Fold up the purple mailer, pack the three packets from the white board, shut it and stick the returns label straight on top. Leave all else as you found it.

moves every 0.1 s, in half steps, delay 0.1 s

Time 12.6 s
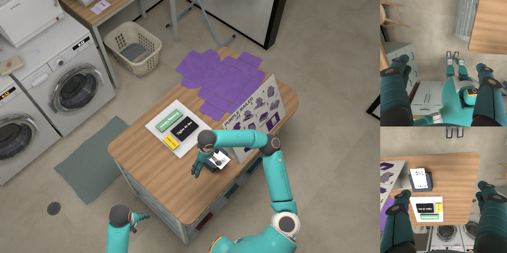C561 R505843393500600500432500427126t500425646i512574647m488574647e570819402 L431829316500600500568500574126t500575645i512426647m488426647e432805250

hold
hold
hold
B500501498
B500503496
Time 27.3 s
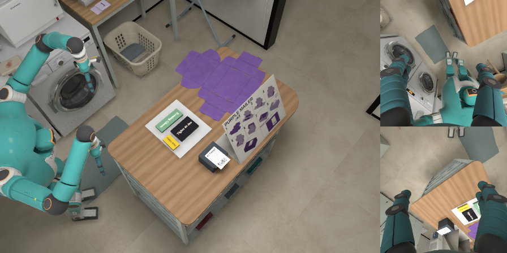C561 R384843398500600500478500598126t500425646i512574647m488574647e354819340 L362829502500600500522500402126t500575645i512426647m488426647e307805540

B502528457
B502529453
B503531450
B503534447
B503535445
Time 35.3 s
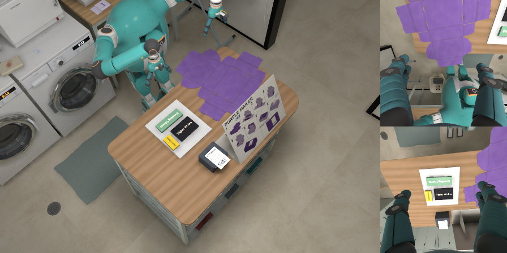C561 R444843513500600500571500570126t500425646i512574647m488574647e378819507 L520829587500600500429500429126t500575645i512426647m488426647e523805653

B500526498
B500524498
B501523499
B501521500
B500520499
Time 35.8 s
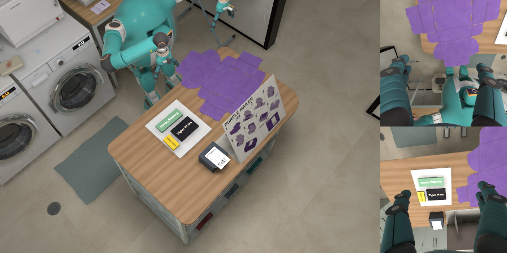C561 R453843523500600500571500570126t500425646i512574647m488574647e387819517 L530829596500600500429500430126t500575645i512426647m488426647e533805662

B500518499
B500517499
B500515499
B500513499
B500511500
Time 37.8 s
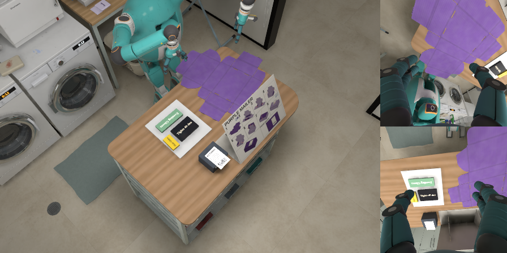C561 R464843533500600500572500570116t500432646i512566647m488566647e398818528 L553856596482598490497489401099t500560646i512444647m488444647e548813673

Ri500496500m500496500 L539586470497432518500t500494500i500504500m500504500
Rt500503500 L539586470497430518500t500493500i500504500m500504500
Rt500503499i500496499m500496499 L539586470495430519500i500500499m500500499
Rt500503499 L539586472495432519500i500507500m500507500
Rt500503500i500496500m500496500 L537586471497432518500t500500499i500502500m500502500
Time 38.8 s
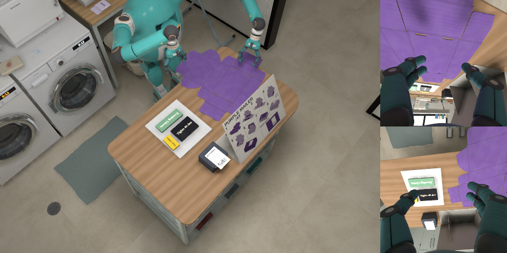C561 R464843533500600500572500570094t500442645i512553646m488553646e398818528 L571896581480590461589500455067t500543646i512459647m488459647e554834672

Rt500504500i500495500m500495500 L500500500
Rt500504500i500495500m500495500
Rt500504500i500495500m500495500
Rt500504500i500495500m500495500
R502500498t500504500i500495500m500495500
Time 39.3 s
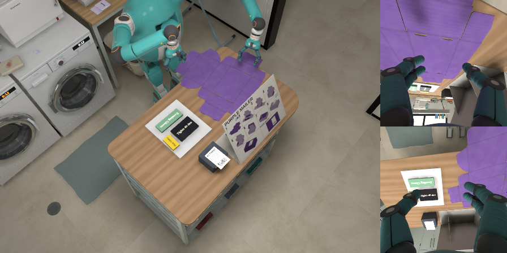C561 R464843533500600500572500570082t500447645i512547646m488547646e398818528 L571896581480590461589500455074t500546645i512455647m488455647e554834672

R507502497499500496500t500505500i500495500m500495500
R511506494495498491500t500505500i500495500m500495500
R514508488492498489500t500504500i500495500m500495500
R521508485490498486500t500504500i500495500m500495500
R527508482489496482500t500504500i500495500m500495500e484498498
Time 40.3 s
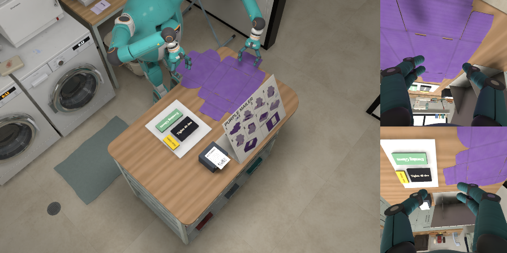C561 R475846524526595482566496575056t500460645i512533646m488533646e392820527 L571896581480590461589500455074t500546645i512455647m488455647e554834672

R543490472469480467500t500505500i500495500m500495500e468504499
R544484478467476467500t500505500i500495500m500495500e468506497
R543474484463472466500t500505500i500495500m500495500e466506499
R542468490459470463500t500505500i500495500m500495500e464506500
R539462498459468461500t500505500i500495500m500495500e463506502
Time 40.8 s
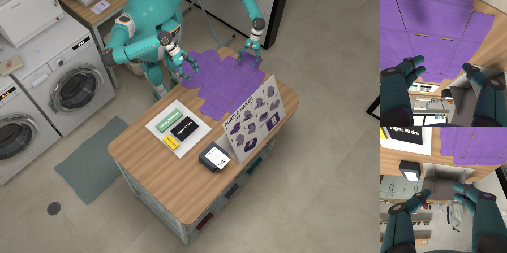C561 R488842516558573465548504588042t500467645i512526646m488526646e384821527 L571896581480590461589500455074t500546645i512455647m488455647e554834672

R534464501461470462500t500505500i500495500m500495500e464512500
R530458503466474460500t500505500i500495500m500495500e465508503
R525458506472476457500t500505500i500495500m500495500e463510502
R519462509478476456500t500505500i500495500m500495500e467516501
R510474516484474461500t500505500i500495500m500495500e467518501
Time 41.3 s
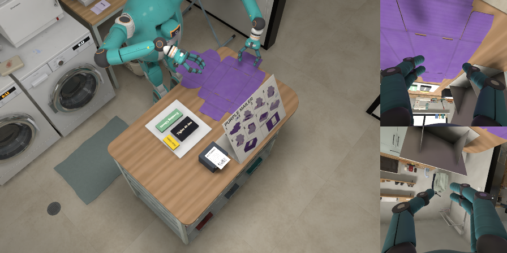C561 R498829516588532464529523593028t500474645i512519646m488519646e375823528 L571896581481590461589499455074t500546645i512455647m488455647e554834672

R502484527487470468500t500505500i500495500m500495500e469518501
R496500540488464474500t500505500i500495500m500495500e471520502
R488520549490460484500t500505500i500495500m500495500e473520502
R479532559489458494500t500505500i500495500m500495500e473512506
R470552564490456502500t500505500i500495500m500495500e475512506
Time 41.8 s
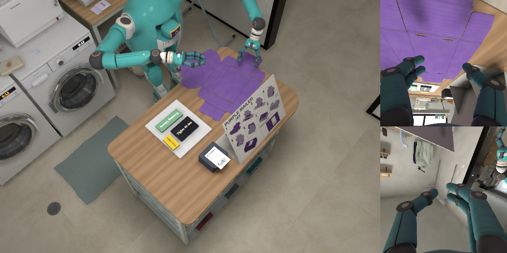C561 R499826526600503491508530595014t500481645i512512647m488512647e367828528 L571896581480590461589500455074t500546645i512455647m488455647e554834672

R464570565490456511500t500505500i500495500m500495500e475510506
R456590562491456521500t500505500i500495500m500495500e477512505
R447592557492458525500t500505500i500496500m500496500e477508507
R438606547493464533500t500505500i500497500m500497500e479506507
R431602540490466537500t500505500e479504507
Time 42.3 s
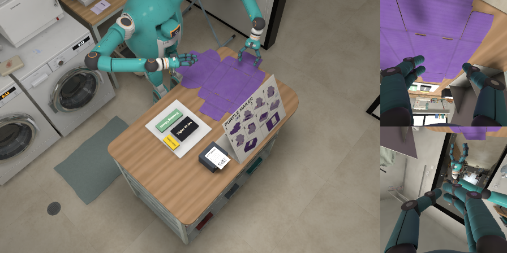C561 R489847544594517530466536587000t500488645i512506647m488506647e360831530 L571896581480590461589500455074t500546645i512455647m488455647e554834672

R426604533492470539500t500505500e485504506
R424600523492476541500t500504498i500496498m500496498e487504506
R423590514490480541500t500512494i500490495m500490495e483502507
R424584509492482539500t500519489i500484492m500484492
R427576503492486537500t500521487i500483491m500483491
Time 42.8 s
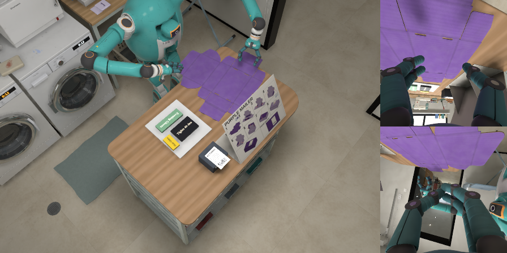C561 R468875553571551549434523572000t500494645i512503646m488503646e354832533 L571896581481590461589499455074t500546645i512455647m488455647e554834672

R434564496491488535500t500514492i500489494m500489494
R440554495491490531500t500507496i500494497m500494497
R450544496494494525500t500499500i500501500m500501500e491504503
R458532496495496521500t500498501i500501501m500501501e491504503
R468522495496496516500i500501500m500501500e496504501
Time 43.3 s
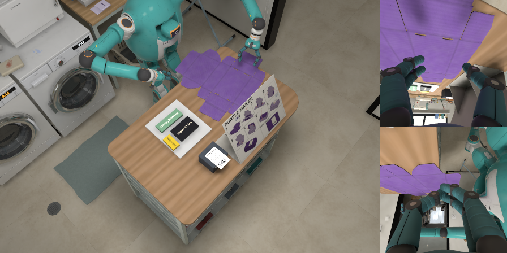C561 R450893553547572551423505564000t500496644i512502645m488502645e352831534 L571896581480590461589500455074t500546645i512455647m488455647e554834672

R482514497497498510500t500499500
R492508499
hold
hold
hold
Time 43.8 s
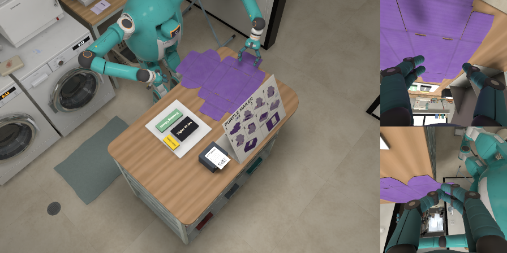C561 R445897552541577550422500563000t500494644i512503645m488503645e351832534 L571896581480590461589499455074t500546645i512455647m488455647e554834672

R491542519519506485500t500501500 L504526486495504509500
R480584535537512467500 L510552473489508519500
R474600538544514462500 L511564469489508521500
R478596537543516460500 L511556469487508520500
R493588543541516460500i500499500m500499500 L510556473487508518500
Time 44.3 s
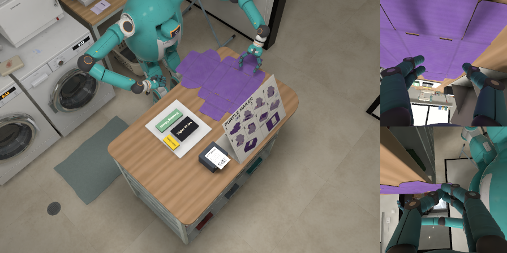C561 R442914559559551563427500569000t500494644i512503646m488503646e347840535 L572906575467584456586508450074t500546645i512455647m488455647e553844665

R512576550539516459500 L509554479490506515500
R530564557539514457500 L506544489
R543554561537514457500 L501538496498500502500
R555542563530512464500e535636538 L500530500
R561530562525508471500e545612537 L502530500
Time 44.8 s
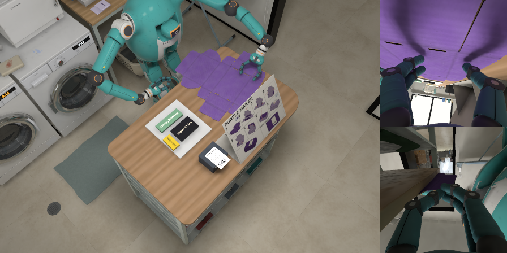C561 R449932574578500563437500578000t500494644i512503646m488503646e349877540 L573918571458577452583512446074t500546645i512455647m488455647e547858653

R564514556515504482500 L502526502
R567504551507502493500
R569498549503500496500 Lt500504501
R564494544502500498500 L497522504
R541496524 Lt500506501
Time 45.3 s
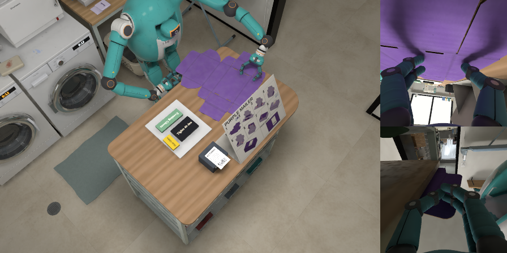C561 R467934589578483560439500579000t500494644i512503646m488503646e361899547 L574919571459576450583509445071t500543645i512455647m488455647e547859652

Ri500499500m500499500
Lt500508502
hold
Lt500509502
Lt500510501
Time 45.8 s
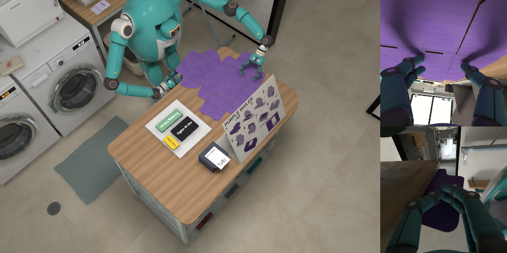C561 R470934591578483560439499579000t500494644i512503646m488503646e364902548 L574919571459577450583509446071t500543646i512455647m488455647e547859653

R505498497 Lt500511501
R507498495 Lt500512500
Lt500513500
Lt500513500
Lt500514500
hold
R503490496 L497526504t500515500
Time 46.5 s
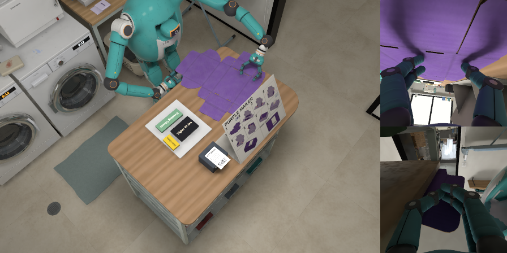C561 R470934591578483560439500580000t500494644i512503646m488503646e364902548 L574919571459577450583509446072t500543646i512455647m488455647e547859653

R503470496 L497534504t500515499
R505454497503500507500 L497538504t500516499
R509442495509500518500e487454468 Lt500515500i500501500
R514434490514500526500 Lt500502501i500505500m500504500
R519432485516498531500 Lt500495501i500508500m500508500
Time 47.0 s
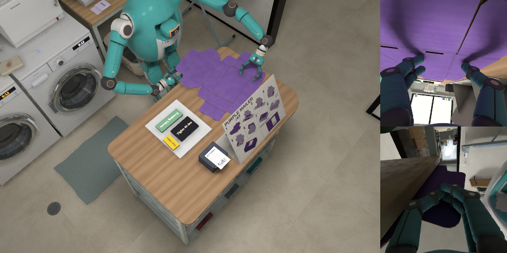C561 R470924591579486559440493579000t500494644i512503646m488503646e362895544 L573919571459576450583508445072t500544645i512455646m488455647e547860652

R530432478517496533500 Lt500493500i500510500m500509499
R545434469519494535500 Lt500495500i500508500m500504500
R557440460519492535500t500501500 Lt500499500i500506500m500499500
R564452455521488536500 L493536507t500501500i500505500m500496500
R570464452525486536500 Lt500502501i500504500m500495500
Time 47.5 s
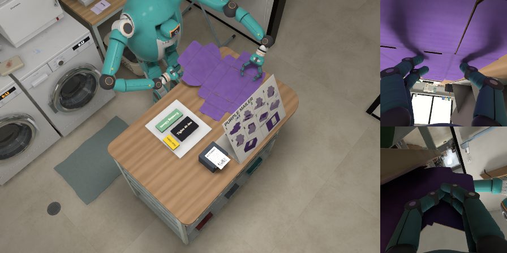C561 R479906584579500561444461573000t500494644i512503646m488503646e368876531 L574919571459576450583509446066t500541644i512454646m488462646e547860651

R577476449527484533500 Lt500502501i500503501
R579488447532484531500e603458486 Lt500503501i500502501m500497500
R581498448540484532500 Lm500498500
R580502452543488535500 Lm500498500
R573502457545492539500 Lt500503501
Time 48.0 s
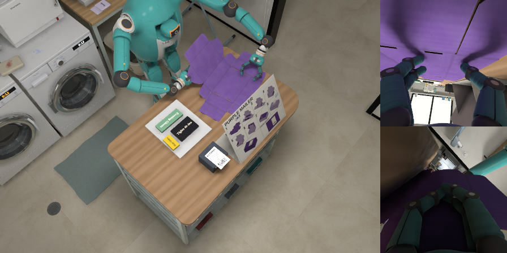C561 R498900571569502573451427548000t500494645i512503646m488504646e394862525 L574919571459576450583509445069t500542644i512454646m488457646e547860652

R567496460544498543500 Lt500504501i500501500
R560490465541502547500
R554488468535504552500 Lm500499500
R549492469525504559500
R549498469519502562500 Li500501501
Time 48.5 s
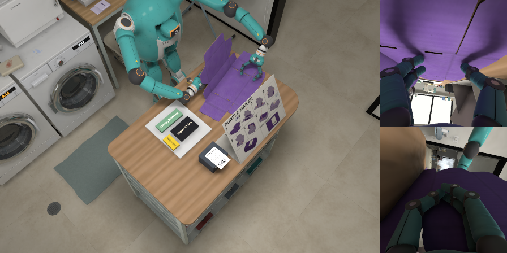C561 R514898561567499574486402511000t500494645i512503646m488504647e413861528 L574919571459576450583509446070t500542644i512454646m488456646e547860652

R550500467515500563500
R547506469515498561500
R545510472514496557500
R538512476512496550500
R524508486507498531500
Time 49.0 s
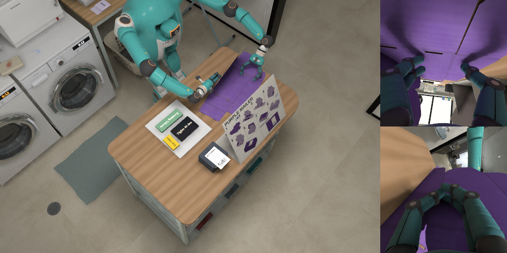C561 R526898553560522577540409494000t500494645i512503646m488504647e431852535 L574919571459576450583509445070t500542644i512455646m488456646e547860652

R511506494
hold
hold
R489500506495502479500e467484477
R473496518491504456500t500496500i500505500m500504500e434480455
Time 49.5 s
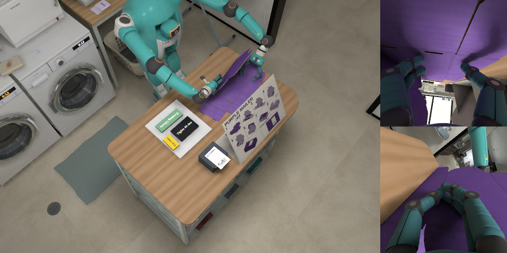C561 R528899552556527578552415491000t500494645i512503646m488504646e437853539 L574919571459576450583509445070t500542644i512455646m488456646e547860652

R464492523486506445500t500486501i500515501m500514501e422494454
R462494522484504443500t500480501i500519501m500522501
R462500524483502441500t500483501i500519501m500521501
R462516526481500442500m500518499
R460520524478496444500m500513499
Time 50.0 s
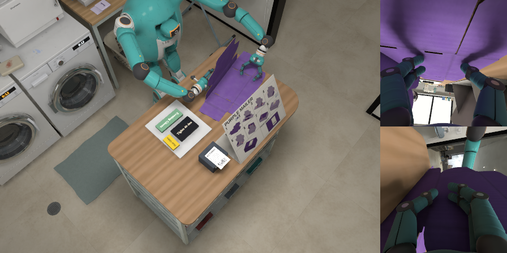C561 R519897558567508573506400505024t500478646i512519647m488519647e418854529 L574919571459576450583509445070t500542644i512455646m488456646e546860651

R458520522476494444500
R451512517473484451500
R444502510465472462500m500502500
R443492503462464472500m500497500e497458491
R441488501461462478500m500495501
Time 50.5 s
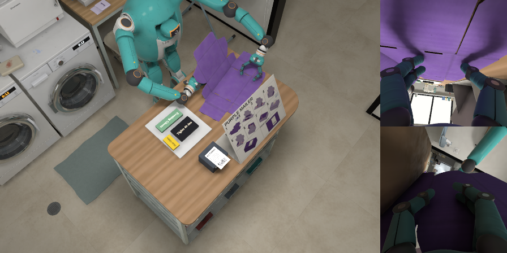C561 R505900564559499581459414529037t500474646i512525647m488532646e408863527 L574919571459576450583509445070t500542644i512454646m488456646e546860651

R441486499459460479500m500494501
R441486501457460479500
R444480506454462481500
R450472509452466484500
R463460519447472488500
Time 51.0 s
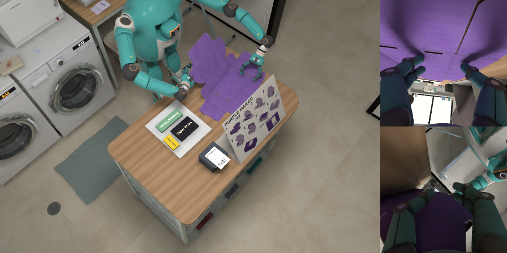C561 R487896567530526592431440540035t500474646i512525647m488526647e405847525 L574919571459576450583509445070t500542644i512454646m488456646e547860651

R475446529443480491500
R484436536440486493500
R490434539440492493500e485372534
R494432542440494493500e489372547
R494432542438494495500
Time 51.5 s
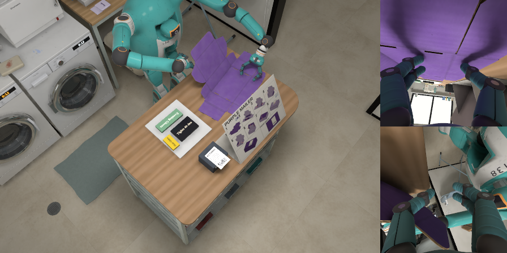C561 R479881576519569569419471551034t500474646i512525647m488526647e399816529 L574919571459576450583509445070t500542644i512455646m488456646e547860652

R503432543438494495500
R517434547438496493500
R542436553439500491500
R568438561439506489500
R583440563441508487500
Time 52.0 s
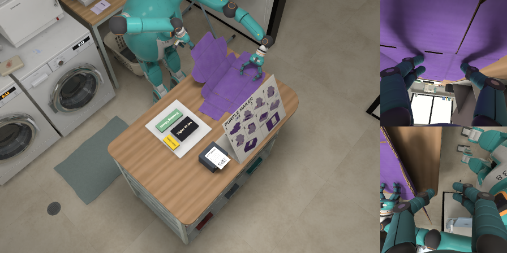C561 R482863589523595520417508555034t500474646i512525647m488526647e404784551 L574919571459576450583509445070t500542644i512455646m488456646e546860651

R587442564442508485500e578448639
R562460546459506490500e558482586
R528486516484502496500e524498528
hold
R503502494
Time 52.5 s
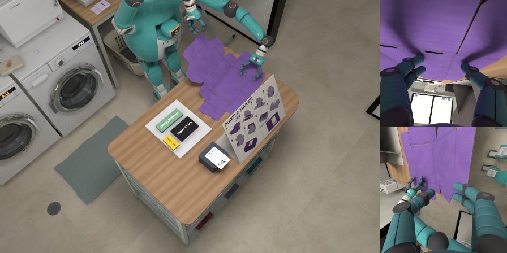C561 R498851602531593479422537550034t500474646i512525647m488526647e420771579 L574919571459576450583509445070t500542644i512455646m488456646e547860651

hold
hold
hold
R507506497
hold
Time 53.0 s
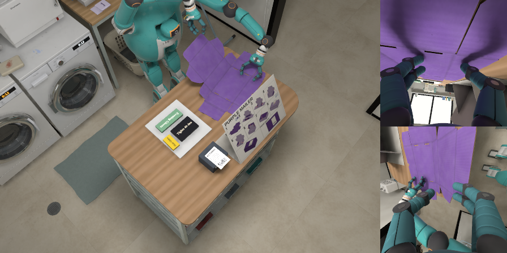C561 R498851601532593480422538550034t500474646i512525647m488526647e420771578 L574919571459576450583509445070t500542644i512454646m488456646e546860651

hold
hold
R495524509500502500500e509508491
R484548522e521516485
R482556528500502500500e526518488
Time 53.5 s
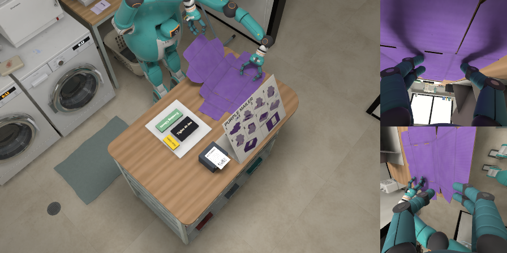C561 R498854603532593480422538550034t500474646i512525647m488526647e421772578 L574919571459576450583509445070t500542644i512454646m488456646e546860651

R482552528
R482554526500502500500
R484554524e526508516
R496550514500502500500e533520499
R510544500e533524493
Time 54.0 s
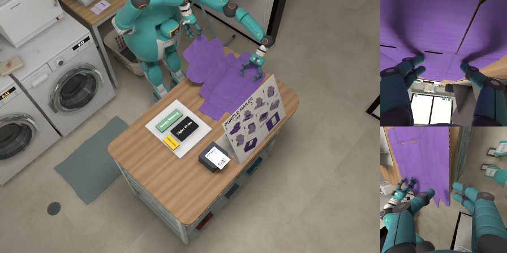C561 R491868611531593479423538552034t500474646i512525647m488526647e428775580 L574919571459576450583509445070t500542644i512455646m488456646e546860651

R520538489e527522494
R527530484e521518495
R520518487e513510496
hold
hold
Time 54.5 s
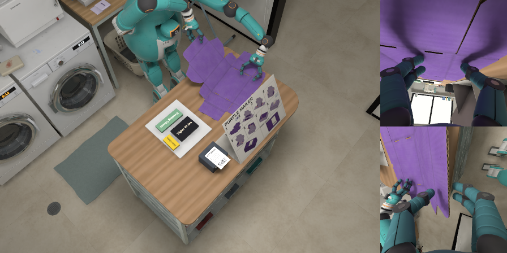C561 R495877609531593479424538552034t500474646i512525647m488526647e435780578 L574919571459576450583509445070t500542644i512455646m488456646e547860652

hold
hold
Rt500505500i500494500m500495500 Lt500499501i500508500m500508500
Rm500494500 Lt500492501i500513500m500513500
Rt500506500i500494500 Lt500484499i500520499m500518498
Rt500506500i500493500m500494500 Lt500478497i500525497m500519497
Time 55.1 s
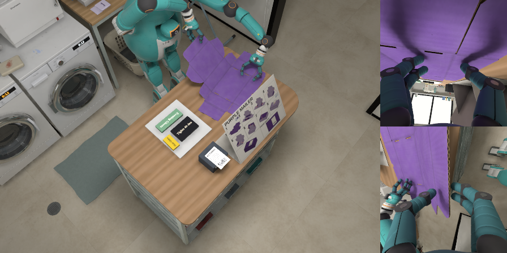C561 R495877609531593479424538552026t500478646i512521647m488522647e435780578 L574919571459576450583509445065t500541644i512455646m488463647e547860652

Rt500506500i500494500m500494500 Lt500477496i500525497m500515497
Rt500506500i500493500m500494500 Lt500479496i500526497m500511498
Rt500506500i500493500m500494500 Lt500486497i500526497m500510498
Rt500505500i500493500m500494500 Lt500490498i500526497m500510498
Rt500505500i500493500m500494500 Lt500492499i500526497m500509499
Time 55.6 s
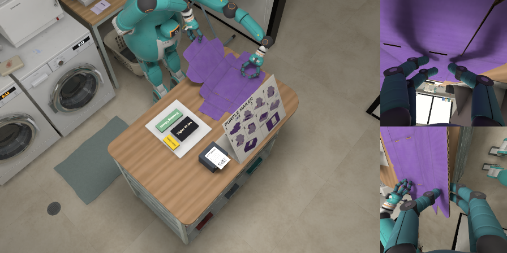C561 R495877609531592479424538552010t500486646i512512647m488514647e435780578 L572919571456576452583514446024t500515640i512465645m488483643e546860650

Rt500506500i500493499m500494500 Lt500494499i500527496m500507499
Rt500505500m500494500 Li500527496
Rt500502499i500496498m500498499 Lt500515506i500511501m500487504
R505502497t500510495i500490496m500493496 L505504497500500500500i500513502m500486505
Rt500517490i500484492m500487493 Li500515501
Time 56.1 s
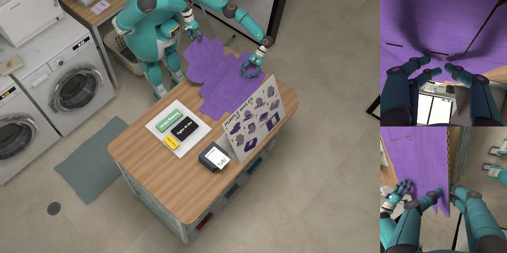C561 R495877609531592478424538552001t500490646i512508648m488508647e435780578 L572919572455576453583515446020t500514642i512468646m488486644e546860650

Rt500521488i500482491m500484492 Li500514500
Rm500485493 Lt500504501i500511499
Ri500482491
R504498499 L504516503t500501500
R518486489500500500500 L507534505501498494500t500499500i500506498
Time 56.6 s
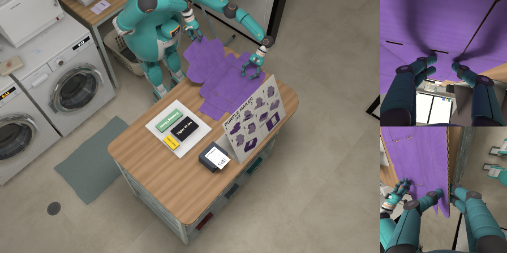C561 R496877609532592478424538552000t500492645i512507647m488507646e434780578 L572918571455576453582515445030t500525645i512479648m488477647e546860650

R529476480500500498500 L509546505500498490500t500499500
R538474476500500498500 L509548507
R543474472
R547474469500500502500 Li500507500
R552474465503500507500 Li500506501
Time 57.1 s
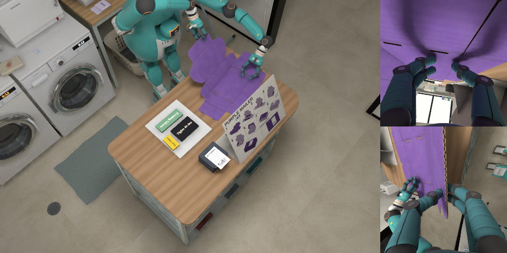C561 R503869603533592478425540552000t500492645i512506646m488506646e433781575 L572919571456576451583513446029t500524645i512478645m488477647e546860650

R554478466506500511500
R554480464509500518500
R556484464513500522500 Li500505502
R558486464516500527500 L513538508
R558486464518500529500 L513512508i500505503
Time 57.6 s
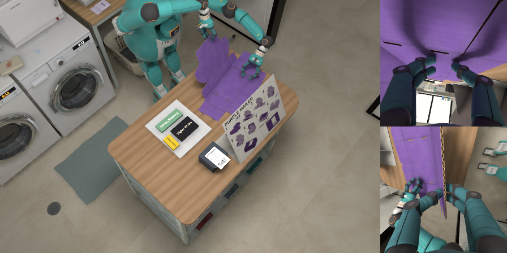C561 R515860595520597487420524555000t500492645i512506646m488506645e439788570 L572919571456576451583513446029t500524645i512478645m488477647e546860650

R551490469516500525500 L514486514503500492500i500504503
R531498483510500514500 L515468535502500488500
L506454552498500486500i500501500
L500454569498500484500i500497499
L498460589501500480500i500495499
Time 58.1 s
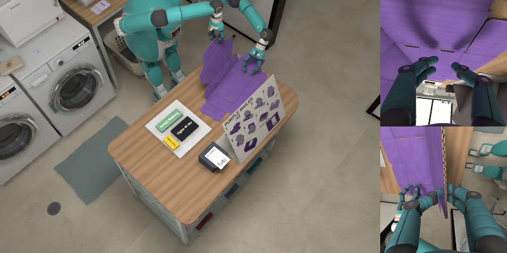C561 R523857590506600497418507557000t500492645i512506646m488506646e448798570 L574912580463580452584507446027t500524645i512482648m488477647e553853665

L500462603501500478500
L501462609503500478500
L501462611504500476500
L499462611502500476500
L499462611503502478500
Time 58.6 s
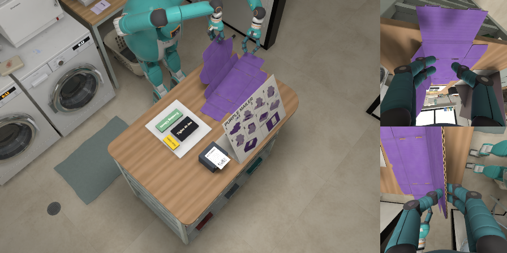C561 R523857590506600496418507557000t500492645i512506646m488506646e448798571 L576900609483586453584487447030t500524645i512477647m488477647e554837699

L501462611503502478500
L502468591503500480500
L501486549
hold
L500506498
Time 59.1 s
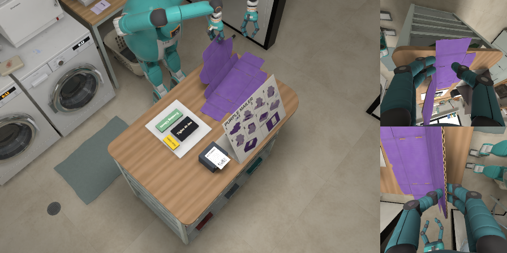C561 R522857590506600496418507557000t500492645i512506646m488506646e448798571 L576891631497588453581475447030t500524645i512477647m488477647e544827723

hold
R498504498 L500504500500500500500
R497504491 B499502502
R495504481500502502500 B497505504
R491504476 B496507506
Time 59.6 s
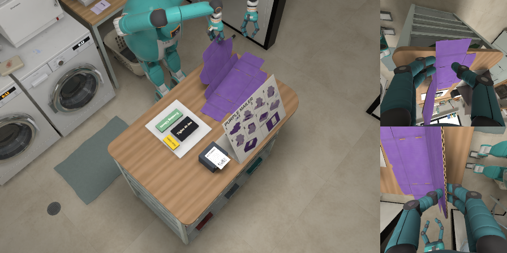C561 R522857590506600496418507557000t500492645i512506646m488506646e448798571 L576891631497589454581475447030t500524645i512477647m488477647e545827724

R488504472500502500500 B494509508
R485504463500504500500 L500502500 B493511509
R484504459500504500500 B493512510
R486504461500504500500 B494512510
R488502462502504502500 B494512510
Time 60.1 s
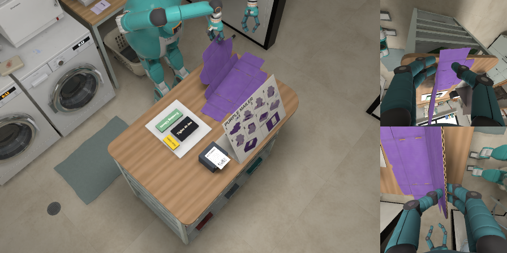C561 R522858590506600496418508556000t500492645i512506646m488506646e448797571 L578892643499589453583475450030t500524645i512477647m488477647e544827733

R487502464502504502500 B494511509
R490502470 B495509508
R491502478500502500500 B496506506
R494502487 B497503503
R497502491
